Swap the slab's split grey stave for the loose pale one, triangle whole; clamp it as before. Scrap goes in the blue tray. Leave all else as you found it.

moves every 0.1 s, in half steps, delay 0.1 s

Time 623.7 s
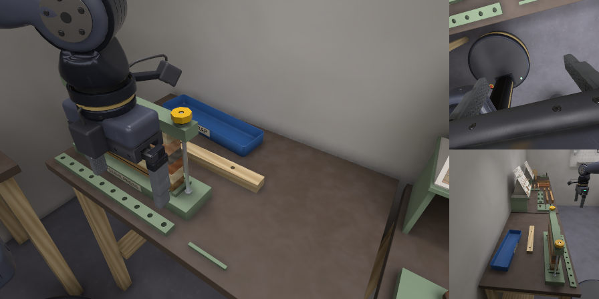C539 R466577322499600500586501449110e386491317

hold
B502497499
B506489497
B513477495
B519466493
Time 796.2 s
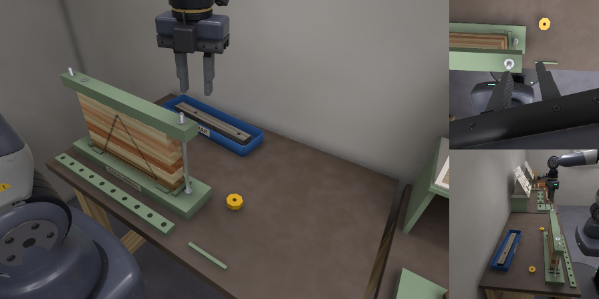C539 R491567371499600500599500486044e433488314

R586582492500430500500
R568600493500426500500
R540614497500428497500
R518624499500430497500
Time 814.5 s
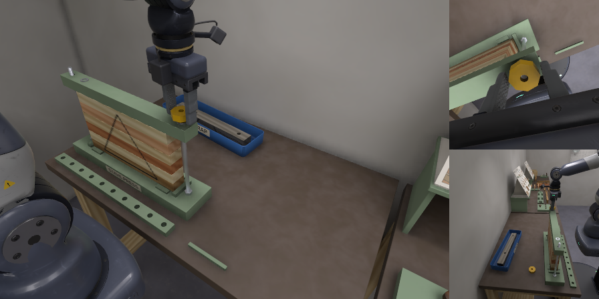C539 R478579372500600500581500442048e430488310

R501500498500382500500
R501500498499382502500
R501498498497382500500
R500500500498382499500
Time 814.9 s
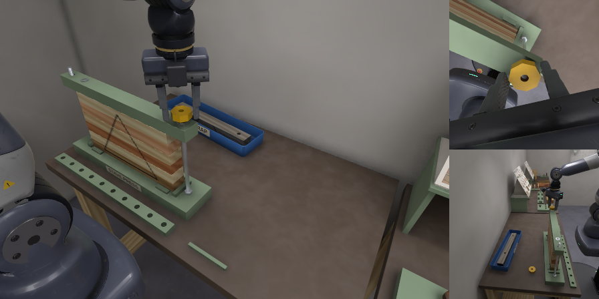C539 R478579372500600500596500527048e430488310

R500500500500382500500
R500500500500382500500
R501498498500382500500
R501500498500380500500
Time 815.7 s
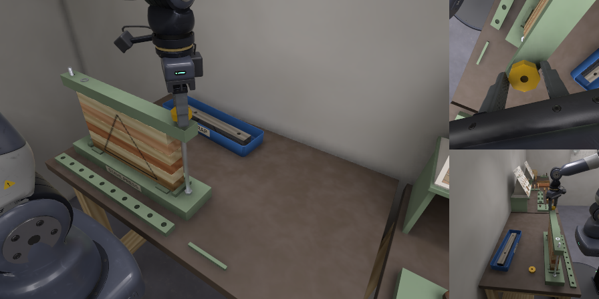C539 R478579372500600500469500595048e430488310

R501500498502492501460
R500500500500500500461
R500500500500508500500
R500500500502548501500
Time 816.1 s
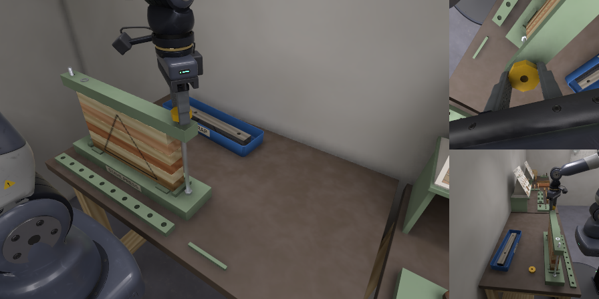C539 R478579372500600500464500593038e430488310

R500500500502590501500
R500500500503610500500
R501500498503612500500
R501500498503612500500
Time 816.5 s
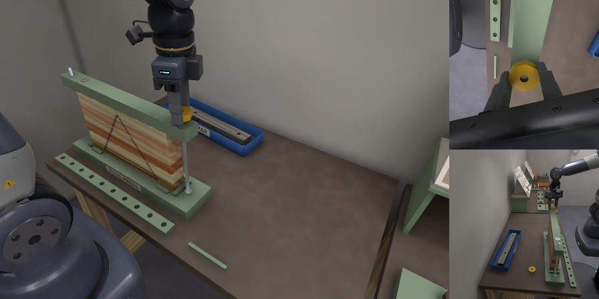C539 R478579372500600499537501593038e430488311

R501500498503612500500
R500500497503612500500
R500500497504612498500
R500500497502612497500
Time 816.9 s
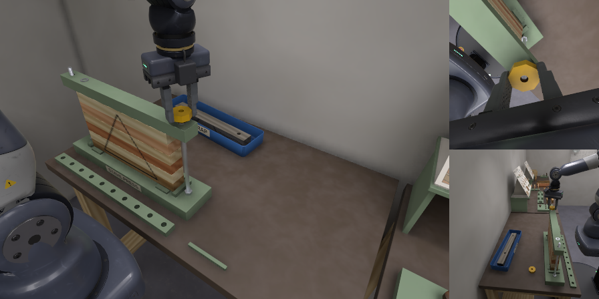C539 R478579372499600499594501534038e430488311

R500500497502612497500
R500500497502612497500
R500500497502614497500
R500500497502614497500
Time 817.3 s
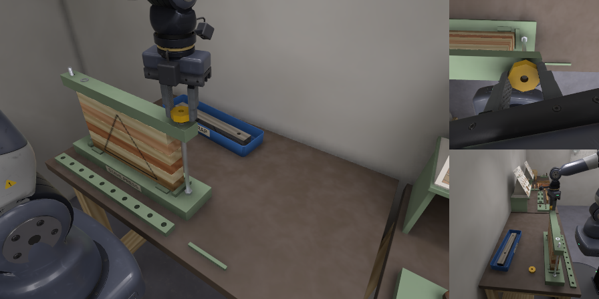C539 R478579372499600500588501452038e430488311

R500500497502612497500
R498500499501612498500
R497500498500614497500
R497500498500614497500
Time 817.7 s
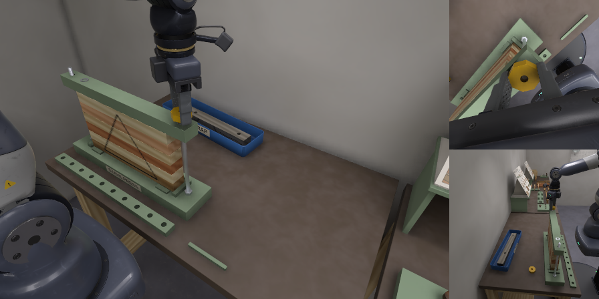C539 R478579372499600500523500403038e430488311

R497500498501614498500
R498500499501614498500
R498500499501612498500
R498500499501612498500
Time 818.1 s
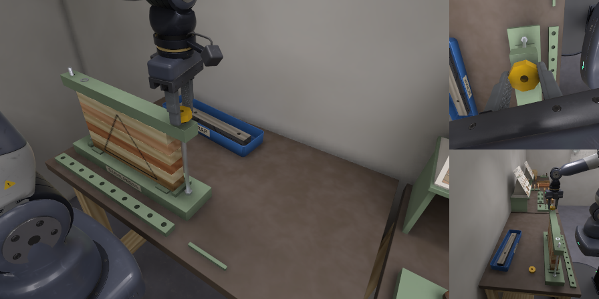C539 R478579372499600500442500418038e430488310

R498500499501612498500
R498500499500612500500
R497500500500614500500
R497500500500612500500
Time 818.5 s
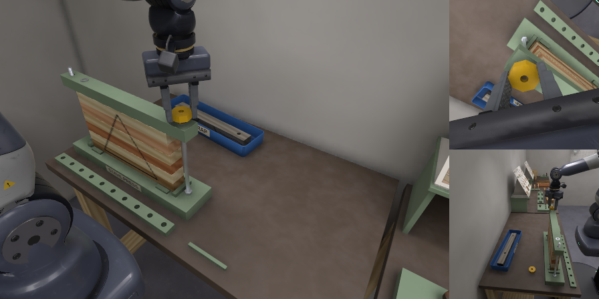C539 R478579371500600500401500489038e430488310

R498500499500606500500
R500500500500566500500
R500500500500524500500
hold
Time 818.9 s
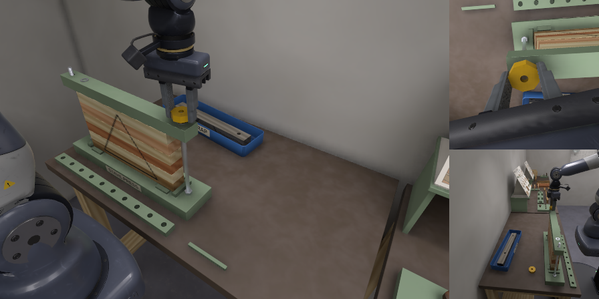C539 R478579371500600500408500538038e430488310

hold
R500500500500500500510
hold
hold
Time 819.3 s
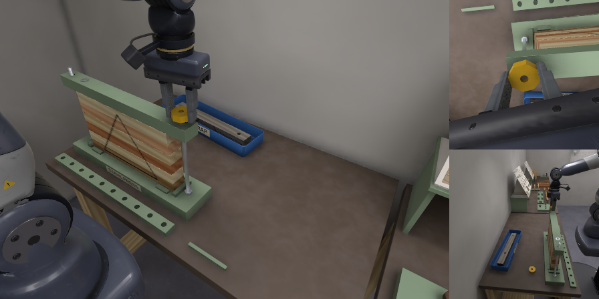C539 R478579372500600500408500539047e430488310

hold
R500500500500492500500
R500500500500450500500
R501500498500406500500
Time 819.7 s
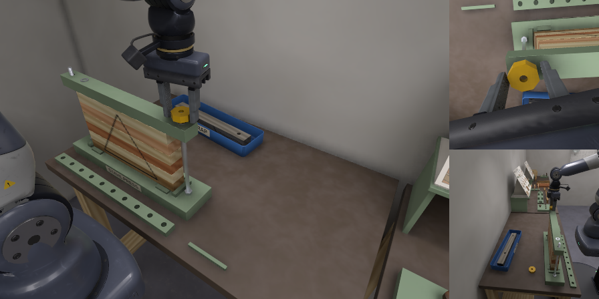C539 R478579372500600500403500524048e430488311

R501500498500386500500
R501498498500384500500
R498498499498382499500
R500500500498384499500
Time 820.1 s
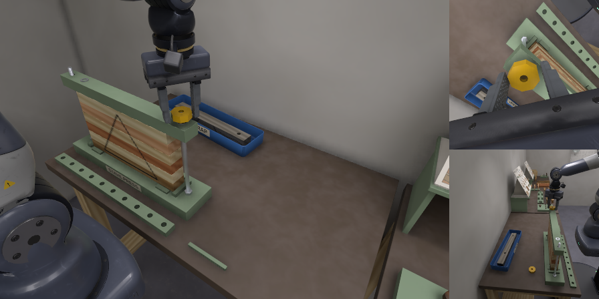C539 R478579372500600500419500441048e430488310

R500500500500382500500
R501500498500382500500
R501500498500382500500
R501500498497382500500
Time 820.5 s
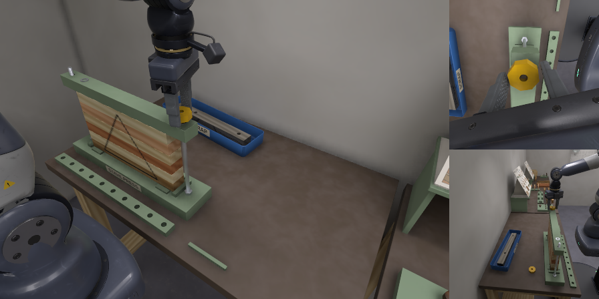C539 R478579372500600500484500401048e430488310

R500500500497382500500
R500500500500380500500
R501500498500380500500
R501498498500384500500
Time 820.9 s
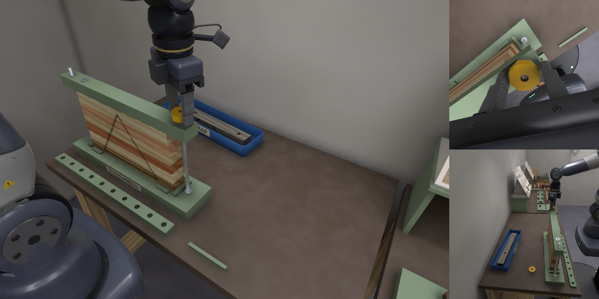C539 R478579372500600500567500426048e430488310

R500498500498384499500
R500500500498382499500
R500500497498382499500
R501500498499380502500
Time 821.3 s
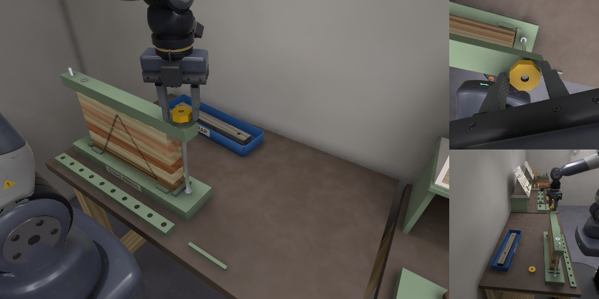C539 R478579372500600500600500505048e430488310

R500500500499384502500
R500500500500382500500
R501500498500384500500
R501500498498382499500
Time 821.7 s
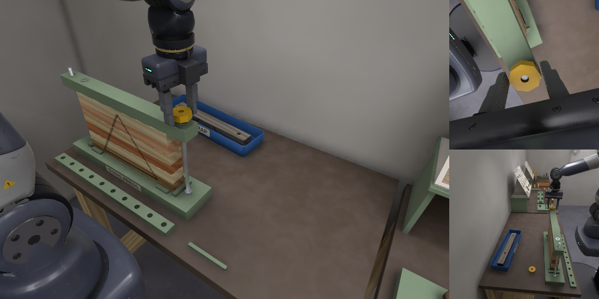C539 R478579372500600500559500581048e430488310

R500500500498384499500
R500498500500386500500
R501498498500414500500
R501500498500446500460
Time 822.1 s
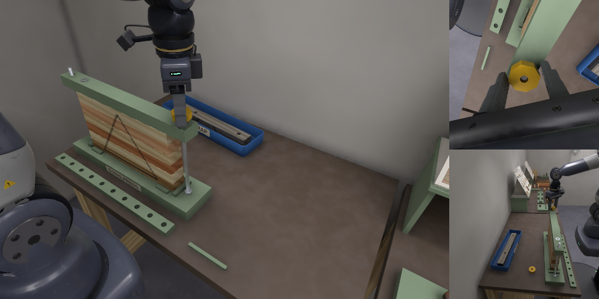C539 R478579372500600500473500596048e430488310

R500500500500474500460
R500500500500494500460
R500500500500500500461
R500500500500508500500
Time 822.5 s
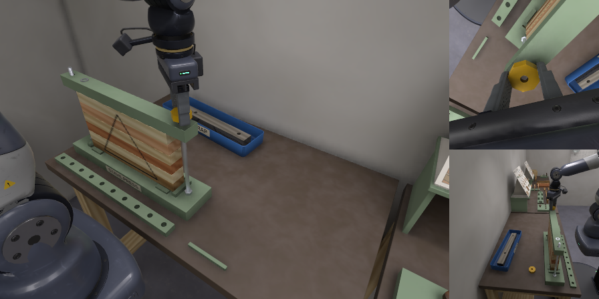C539 R478579372500600500462500593038e430488310

R500500500500546500500
R500500500500588500500
R501500498503610500500
R501500498503614500500
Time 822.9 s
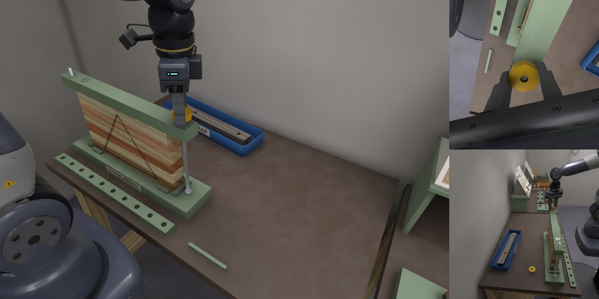C539 R478579372500600500505500600038e430488311

R501500498503614500500
R501500498503612500500
R500500497503612500500
R500500497501612498500
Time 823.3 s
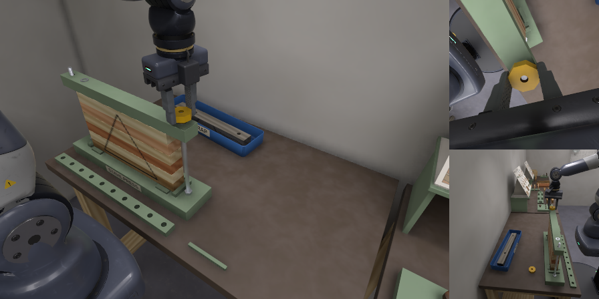C539 R478579372499600499579501562038e430488311

R500500497501612498500
R500500497501612498500
R500500497501612498500
R500500497501614498500
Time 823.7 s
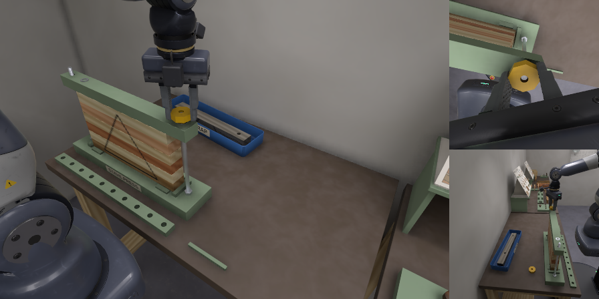C539 R478579372499600500596501472038e430488311

R500500497501612498500
R500500497501612498500
R498500499501612498500
R497500498501614498500
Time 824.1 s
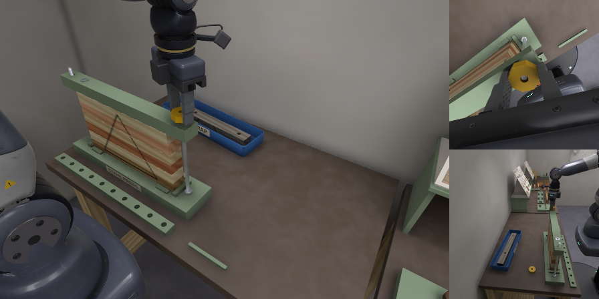C539 R478579372499600500543500410038e430488311

R497500498501612498500
R498500499500612497500
R498500499500614497500
R498500499500614497500
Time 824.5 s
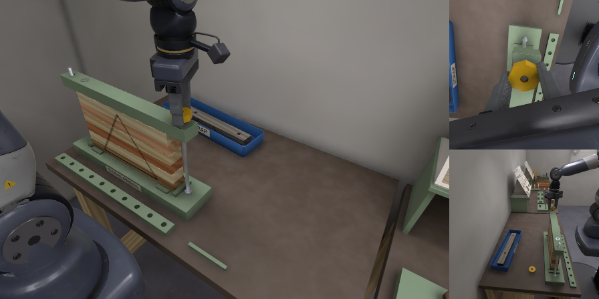C539 R478580372499600500461500408038e430488311

R498500499500612497500
R498500499500612497500
R498500499501612498500
R498500499501610498500
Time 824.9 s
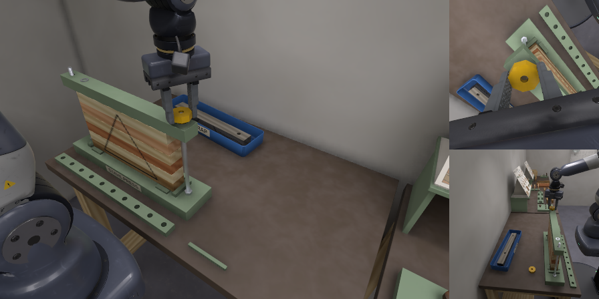C539 R478580371499600500405499469038e430488310

R498500499500612500500
R498500499500606500500
R500500500500566500500
hold
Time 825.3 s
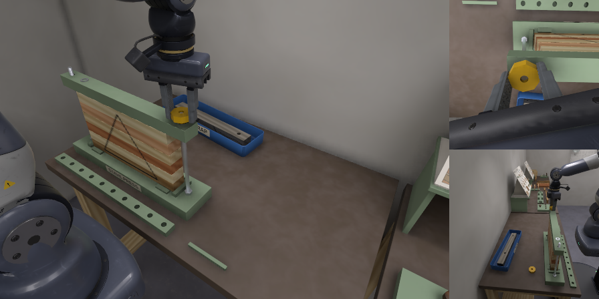C539 R478580371500600500407499537038e430488310

hold
hold
R500500500500500500510
hold
hold
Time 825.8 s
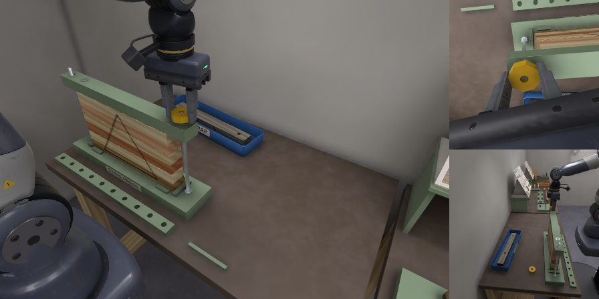C539 R478580372500600500408499539041e430488310

hold
R500498500500474500500
R500498500498426499500
R501500498498394499500
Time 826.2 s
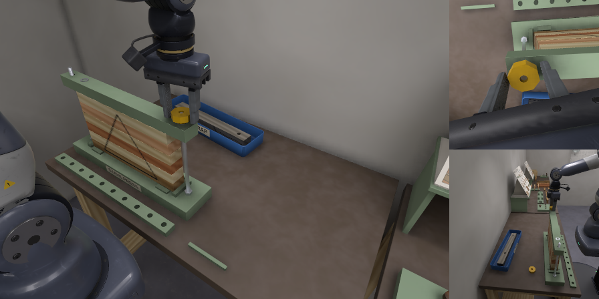C539 R478580372500600500405500532048e430488311

R501500498500384500500
R501500498500384500500
R498500499500384500500
R498500499500382500500
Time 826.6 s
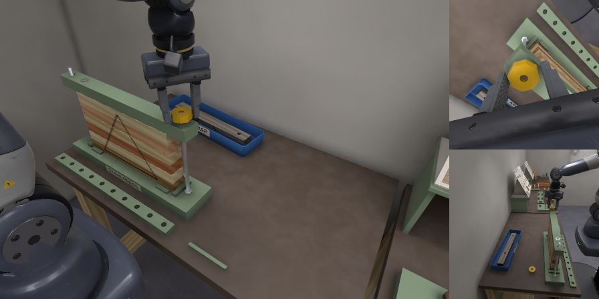C539 R478580372500600500419500442048e430488310

R500500500498380499500
R501500498498382499500
R501498498499384502500
R501498498499382502500
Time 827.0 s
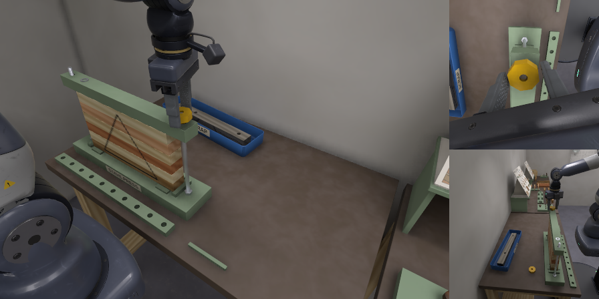C539 R478580372501600500484500401048e430488310

R500500500498382499500
R500500500498382499500
R500500500500384500500
R501500498500382500500
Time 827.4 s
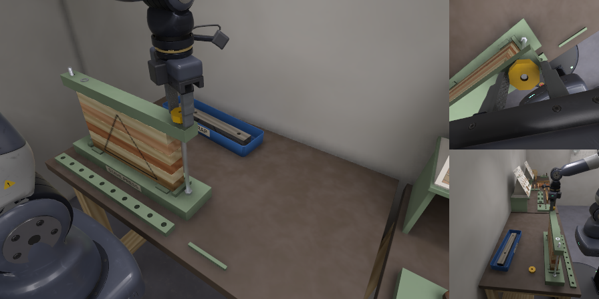C539 R477580372500600500567500426048e430488310

R501500498498384499500
R501500498498386499500
R500500500499396502500
R500500500499424502460
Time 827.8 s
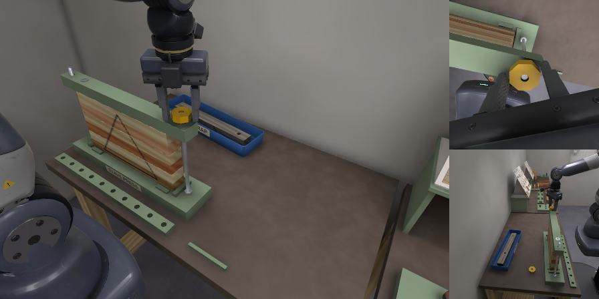C539 R478580372500600500600500504048e430488310

R501500498500464500460
R501498498501490498460
R498498499500500500490
R498498499500526500490
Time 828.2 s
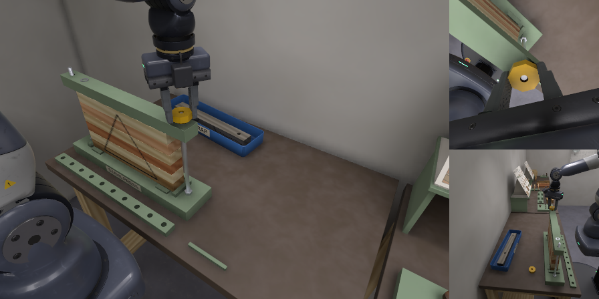C539 R478580372500600500592500538038e430488311

R498498499500572500490
R498498499500602500500
R498498499500614500500
R498498499500612500500
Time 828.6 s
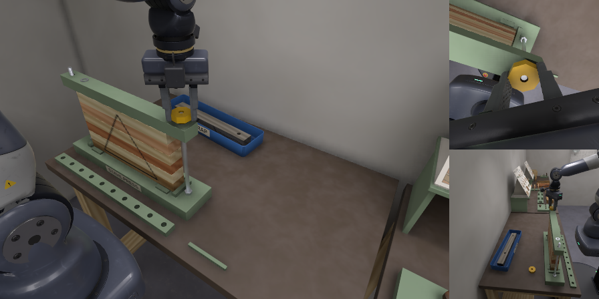C539 R478580372500600500600500494038e430488311

R498498499501614498500
R498498499503616500500
R498498499503614500500
R498498499503616500500
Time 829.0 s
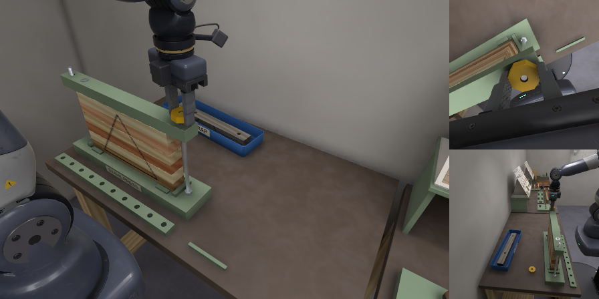C539 R478580372500600500562500422038e430488311

R498498499503616500500
R498498499501616498500
R498498499501616498500
R498498499501588498500
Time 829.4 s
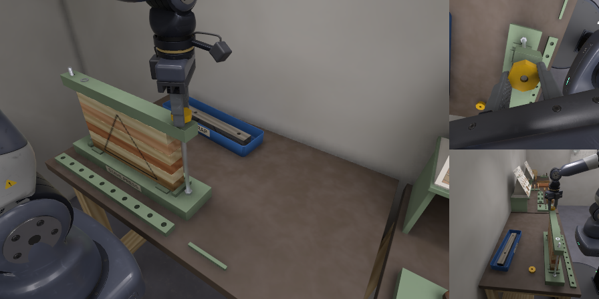C539 R478580372499600499482499402038e430488311

R498498499501544498500
hold
hold
R498498499501512498500
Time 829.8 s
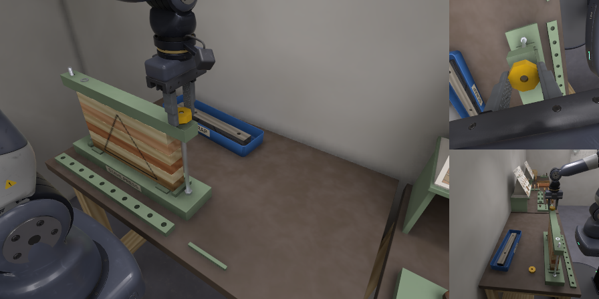C539 R478580372499600499445499417038e430488311

R498498499501524498500
R498498499501528498500
R498498499501528498500
R498498499501526498500
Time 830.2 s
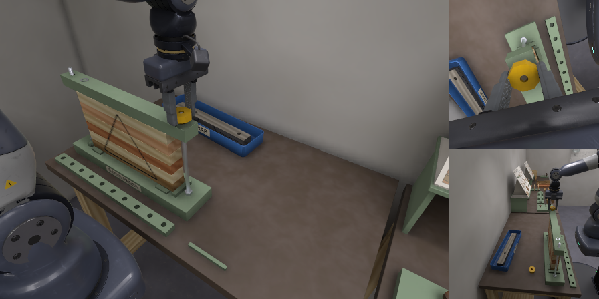C539 R478580372499600499434499425038e430488311

R498498499501528498500
R498498499501528498500
R498498499501528498500
R498498499501528498500
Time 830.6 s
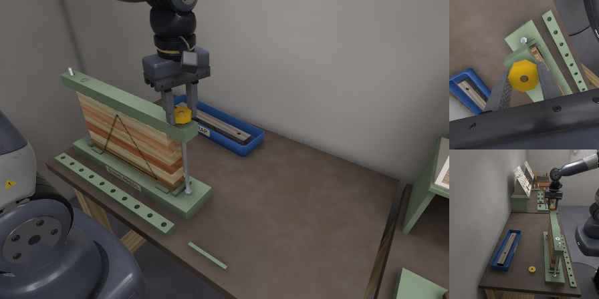C539 R478580372499600500419499441038e430488311

R498498499501528498500
R498498499501528498500
R498498499501528498500
R498498499501528498500
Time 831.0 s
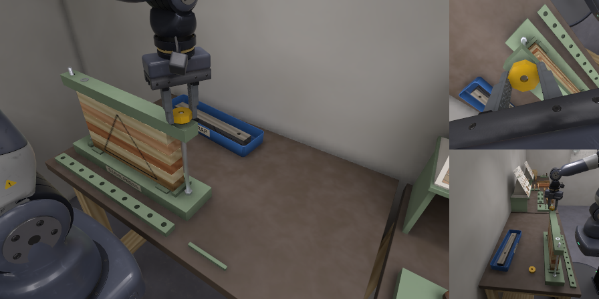C539 R478580372499600500409499458038e430488311

R498498499501528498500
R498498499501528498500
R498498499501526498500
R498498499501516498500
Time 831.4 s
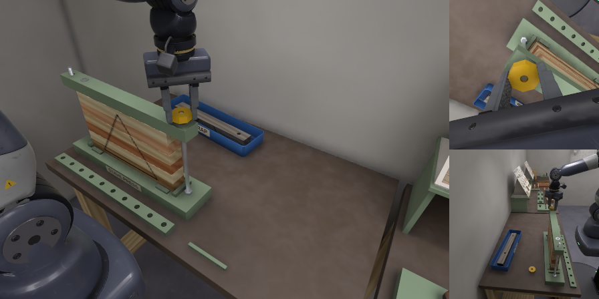C539 R478580372499600500403499477038e430488311

hold
hold
R498500499500500500500
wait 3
R498500499500500500520
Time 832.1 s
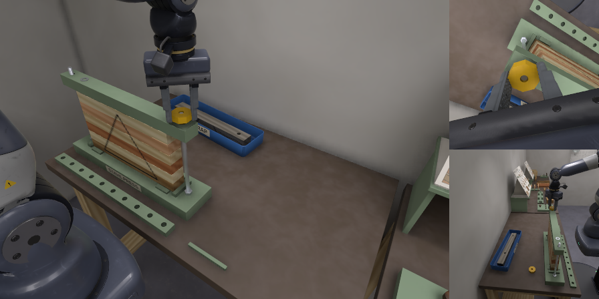C539 R478580372499600500402499481038e430488311

hold
hold
hold
hold
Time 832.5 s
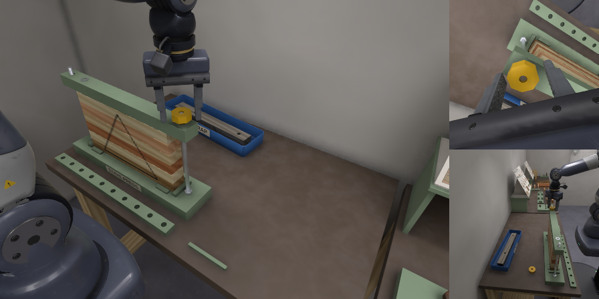C539 R477580372499600500402499481058e430488311

hold
R501474498501498498500
R499450502501490498500
R483450510501470498500
R465462524498450499472
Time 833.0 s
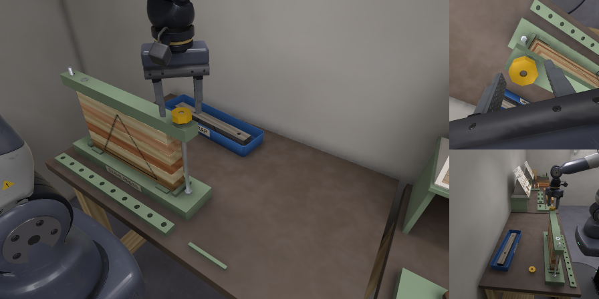C539 R477575372500600500402500478058e429488309

R439478542498434499500
R417492558500424500500
R406498565500416500500
R406500565499416502500
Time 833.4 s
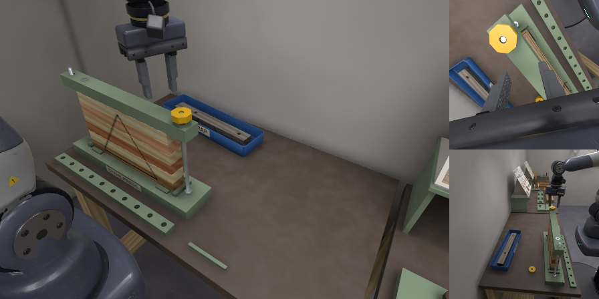C539 R465569380501600500423501436038e429488307

R402500567500414503500
R404500565500416503500
R402500567502416501500
R402500567500416500500
